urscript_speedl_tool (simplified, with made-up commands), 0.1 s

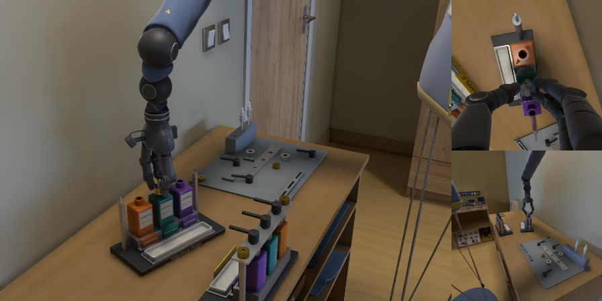R -163 676 1209, -1 100 1, -52 -2 86, 21, tips 0 -22 176, 15 21 178, -15 22 178. Base. Camera 841, 0 43 90, 100 -1 0

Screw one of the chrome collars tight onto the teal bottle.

speedl(in_tool([0.000, 0.000, 0.000, 0.02, -0.03, 1.75]), a=5)
rq_move(245)
set_thumb([0.000, -0.018, 0.009])
set_index([0.000, 0.014, 0.005])
set_middle([0.000, 0.000, 0.000])
set_base([0.000, 0.000, 0.00])
